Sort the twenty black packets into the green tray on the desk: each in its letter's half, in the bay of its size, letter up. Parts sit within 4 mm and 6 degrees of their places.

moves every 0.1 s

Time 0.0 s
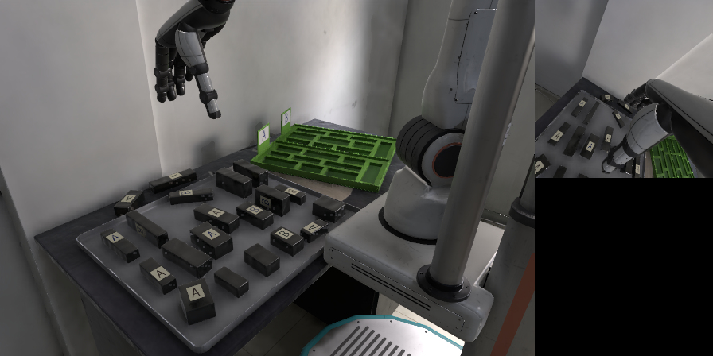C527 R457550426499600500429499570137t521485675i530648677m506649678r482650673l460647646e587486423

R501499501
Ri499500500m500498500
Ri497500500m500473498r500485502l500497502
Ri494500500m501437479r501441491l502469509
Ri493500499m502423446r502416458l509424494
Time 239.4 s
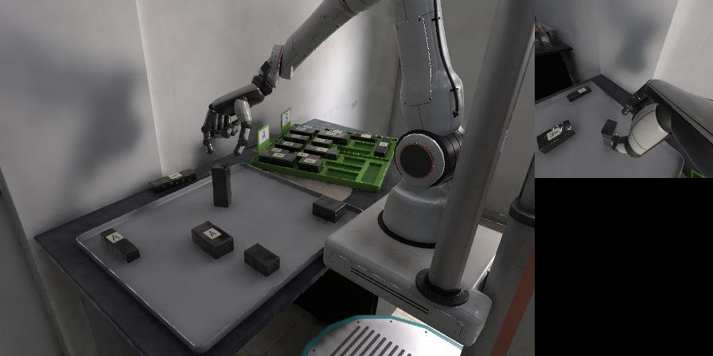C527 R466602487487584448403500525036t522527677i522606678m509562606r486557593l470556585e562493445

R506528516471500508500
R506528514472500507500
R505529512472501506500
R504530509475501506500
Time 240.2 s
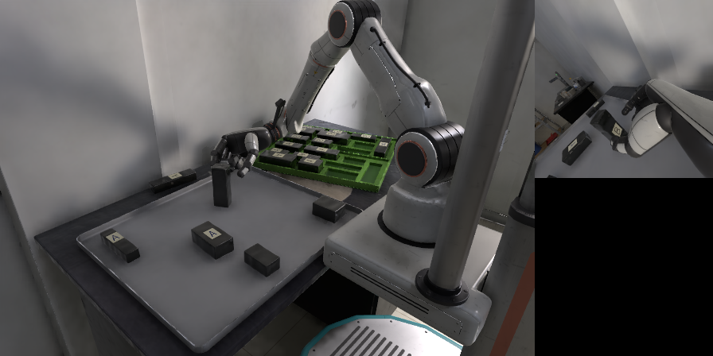C527 R468621491477541412403500525036t522527677i522606678m509562606r486557593l470556585e548521483

hold
hold
hold
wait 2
R500499499
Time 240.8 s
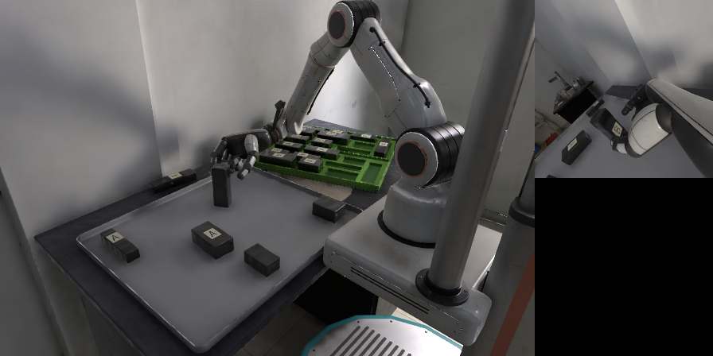C527 R468622490477541412403500525036t522527677i522606678m509562606r486557593l470556585e548521483

hold
hold
hold
R501500497500501500500t500499500i500501500
R500501494500502500500
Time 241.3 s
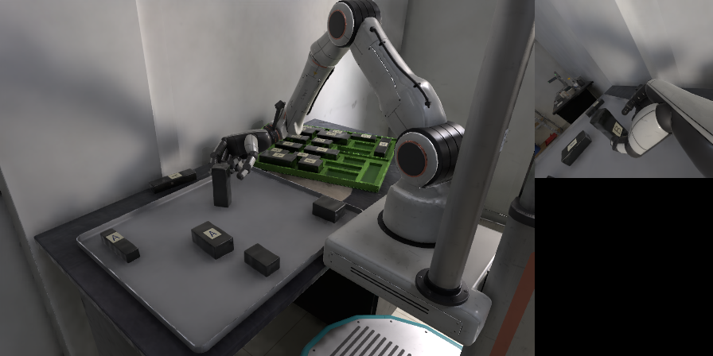C527 R467622490477541412403500526036t521527677i522606678m509562606r486557593l470556585e548521482

R500502493500502500500
R499503492
R498505488
R496506484
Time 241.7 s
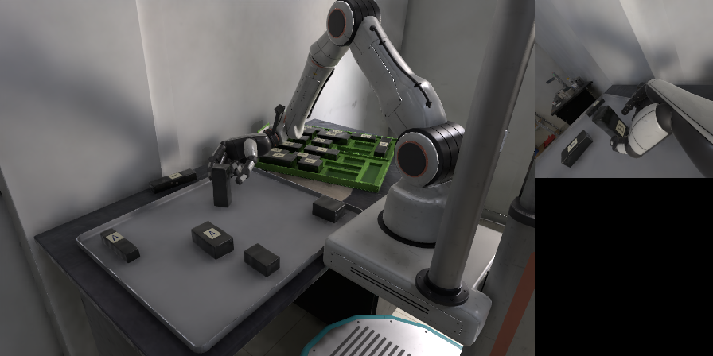C527 R466624485476541412404500527037t521526677i522607678m509562606r486557593l470556585e547520481

R497505486
R499503490
hold
R500500499
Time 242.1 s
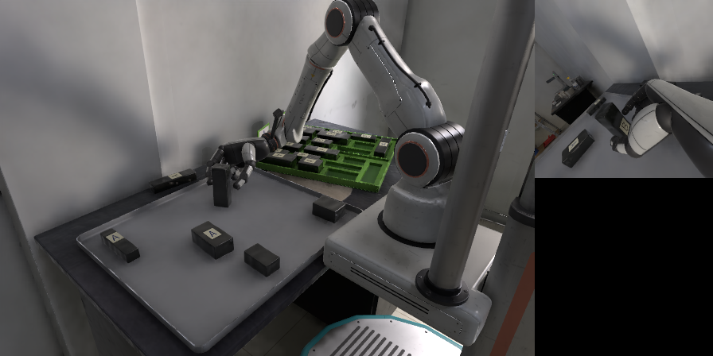C527 R465625482475541412404500527037t521526677i522607678m509562606r486557593l470556585e546520480

hold
hold
R501499499t500503500i500496500
Rt500509500i500491500
Rt500503500i499495500
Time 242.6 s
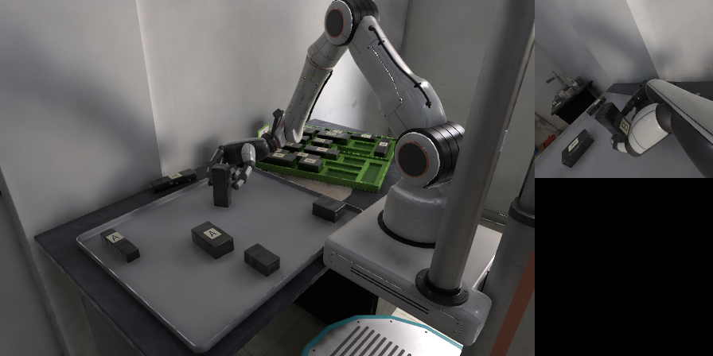C527 R465625482475541412404500527029t521531677i522601678m509562606r486557593l470556585e546520480

Rt500510498i500490498m500500498r500500499l501500498
Rt500501500i500497500m500501500r500500501l501500500
Rt500503500i500495500m500500501
Rt501508499i501490498m500500499r500500499l500500499
Rt502523494i503476493m500500496r500500496l500500497
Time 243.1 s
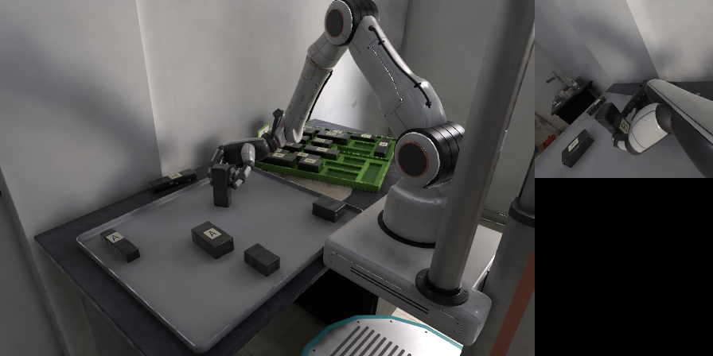C527 R465625482476541412404500527023t522534676i522596678m509562604r486557593l470556584e546520480

Rt503536488i505465487m500499495l501500496
Rm500500495r500500496l501501496
R501498500t503537488i505464487m500500495r500500496l501501496
R503495500500500499500m500500496r500500496
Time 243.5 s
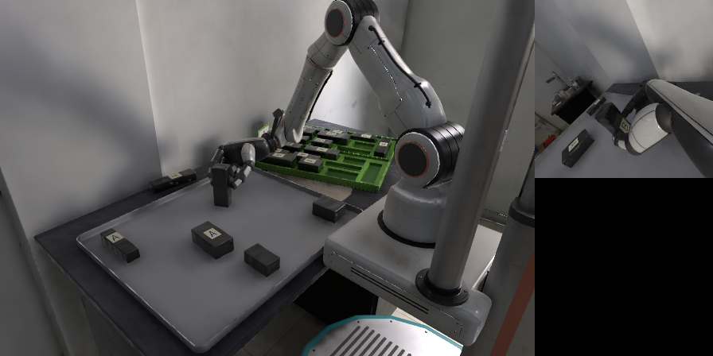C527 R466625482476541412404500527021t521536676i521596677m509562598r486557587l470557579e546520480

R506491502501501498500m500500496r500501496l500501497
R517485505502503494500m500500496r500501496l500501497
R531480509503504489500t504535489i506465488m500500496r500501496l500501497
R545478515504506483500t504534490i506466489m500500496r499501496l500501497
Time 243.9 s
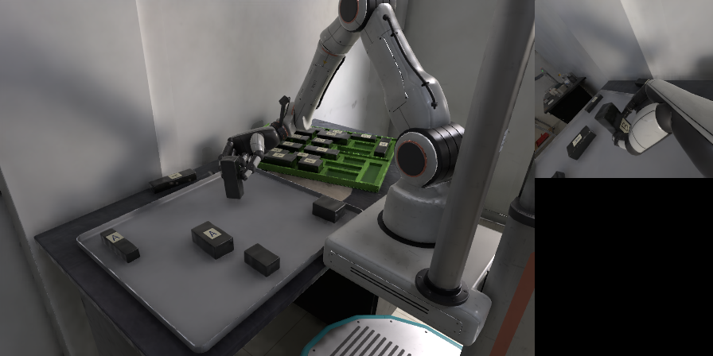C527 R475619485476547415406511532021t521536676i522595678m509562593r486558583l470558575e552512475

R553481520506508478500
R557483524508510476500t503533490i504468489m500501497r499502498l500501498
R556486525508511476500t503531490m500502498
R553489526509512476500t503530491i504470490r500502499l500501499
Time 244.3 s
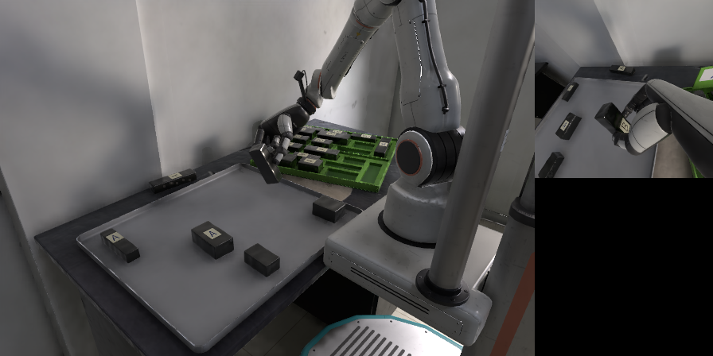C527 R499613496480562424422537551022t521536676i521596678m509563589r486560580l469559573e567498459

R548491527511512476500t503529492i505471491r500502499
R544492527512512476500t503528492
R539495525512513476500i505472491
R537496525512514476500i504472491
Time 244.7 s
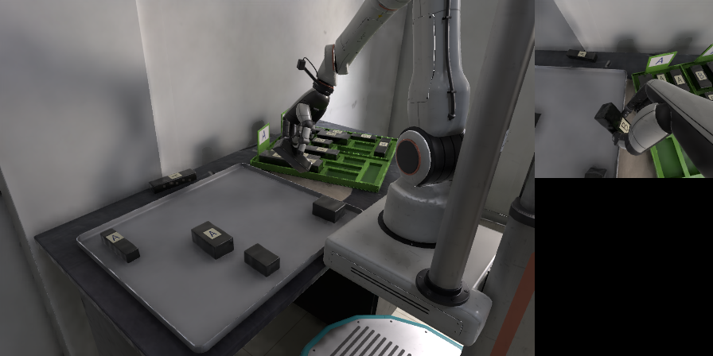C527 R519612508489579439451549572022t521536676i522596678m509564589r486561580l469560572e574491444

R535497526512513476500
R535499528512513477500t503531491i504469490
R535500531513514477500
R538501536514515477500
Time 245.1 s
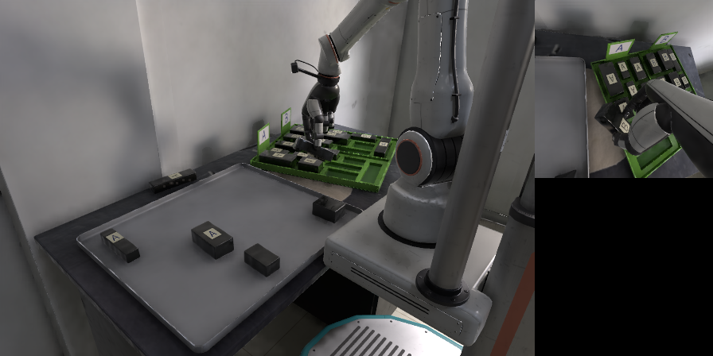C527 R535612522504589455486545588022t521536676i521596678m509564589r486561580l469560572e575490439

R539502539514514478500
R541504542514514480500
R543506545514514481500t503530491i505470490
R543509548514514482500
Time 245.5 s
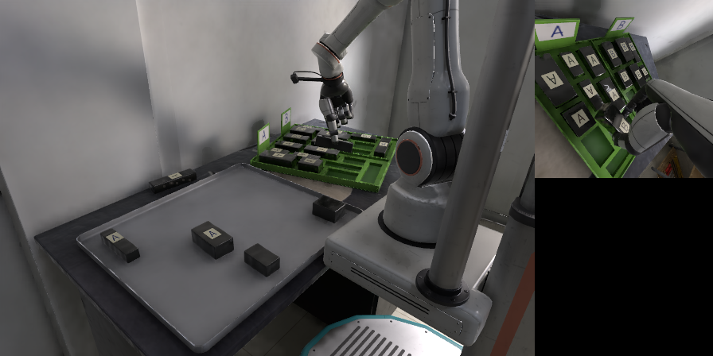C527 R554614541519593469517528594022t521536676i522596678m509564589r486561580l469560572e573492445

R541511548514513483500
R539513549513512485500
R535515546513511486500
R528518538511509489500t503531491i505469490
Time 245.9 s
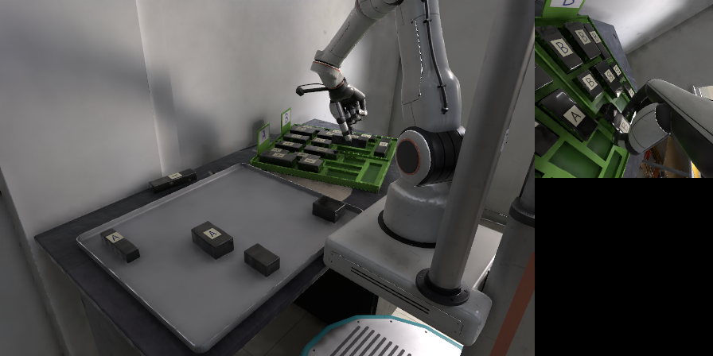C527 R571620562532592480538507592022t521536676i522596678m509564589r486561580l469560572e569498460

R521519528508506491500
R511515516505503494500
R504510506t503532490i503468489
R501505501i503467488
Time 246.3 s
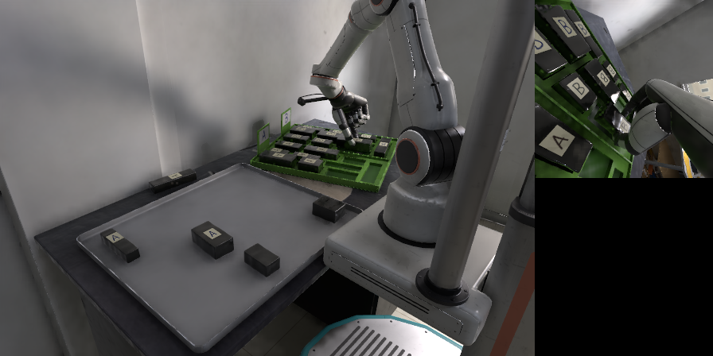C527 R575626568537591482543500590022t521536676i522596678m509564589r486561580l469560572e567503469

Rt504533490
Ri505468489
R500499499501500500500t503532490
hold
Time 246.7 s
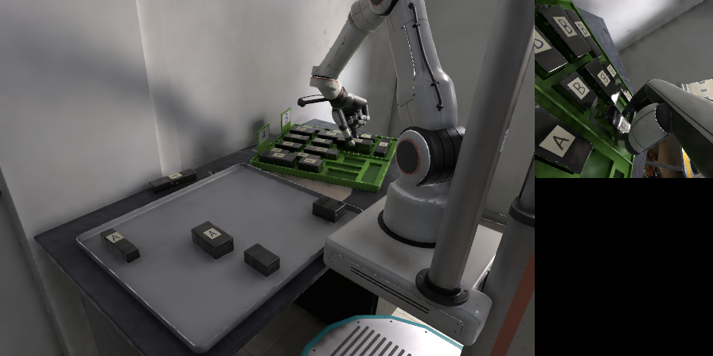C527 R575627568537591484543499590022t522536676i522596678m509564589r486561580l469560572e566503469

hold
hold
R499501500
R497502500499500500500
R498504500
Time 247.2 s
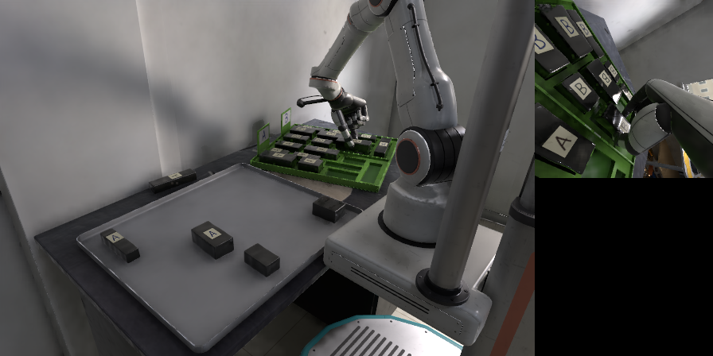C527 R574628569537591483543500590022t522536676i522596678m509564589r486561580l469560572e566504470

R499504500499501500500
R500504499
R500504499
R501505499
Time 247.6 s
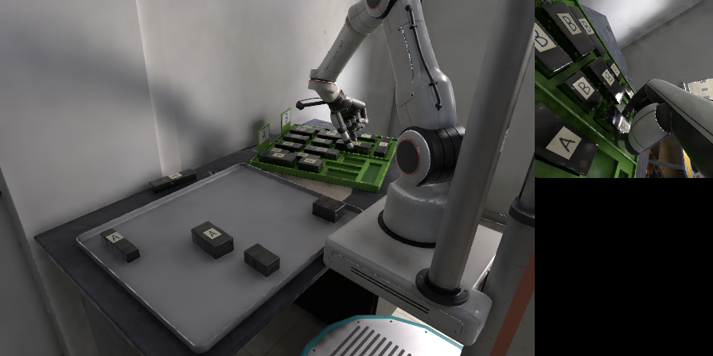C527 R574630569537591482543500590022t522536676i522596678m509564589r486561580l469560572e565505471

R501505499
R500504499
R500502499
hold
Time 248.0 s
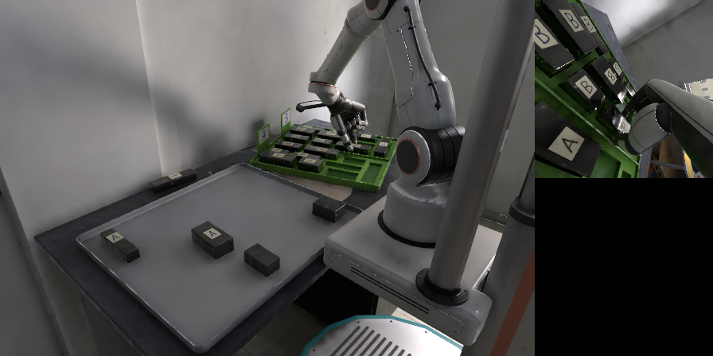C527 R574632569537591482543500590022t522536676i522596678m509564589r486561580l469560572e565506472

hold
R501499500t501518496i502482495
R501499501t500502500i500498500
Rt500499500i500501500
Rt500499500i500502500
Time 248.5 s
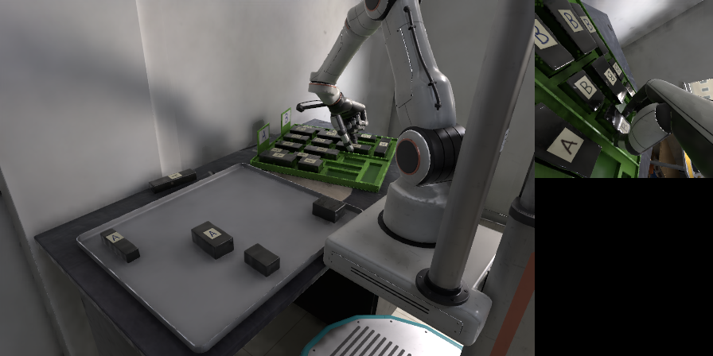C527 R574632569537591482543500590025t521534677i521597678m509564589r486561580l469560572e565506473

R500494499t501499500i501502500
R500489499t501498500i500502500
R499481496499501498500t500496500i500504500m500499505r500499502l500499502
R497476491498502496500m500498510r500500505l501497507
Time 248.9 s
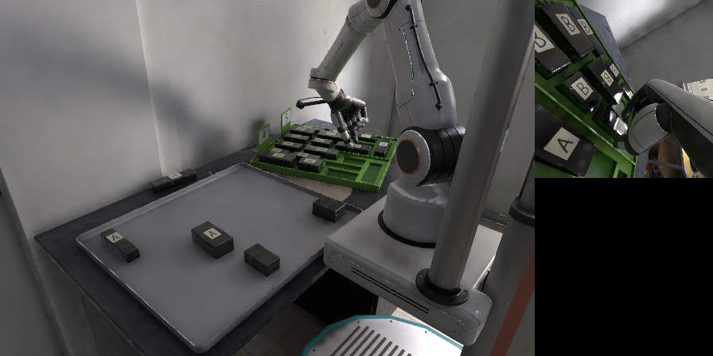C527 R574628568538591481544500590029t522532676i522600678m509563590r486561580l469559573e565504471

R490478479497503495500t500498500m500497511r500498505l501498505
R484485464497503494500i500501500m500500509r500497509l501498507
R479493450496503493500m500500506l501499506
R475497440496504493500r500501505
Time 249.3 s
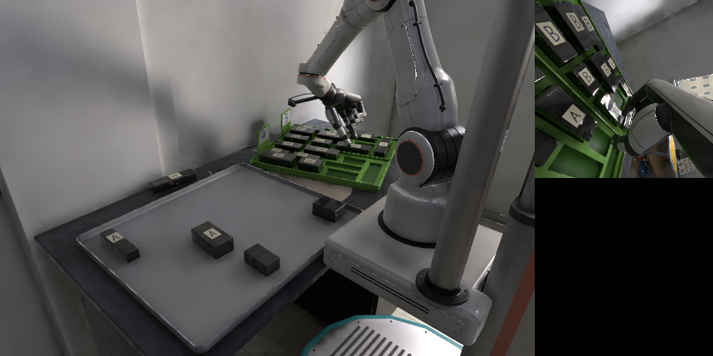C527 R568621554544587477547500588031t522530676i522603678m509562603r486558590l469556581e563500463

R474500437495504493500m500500503r500500503
R474501436495504493500r500500502l500499502
R475501438494505493500
R475500437494505493500r500499502
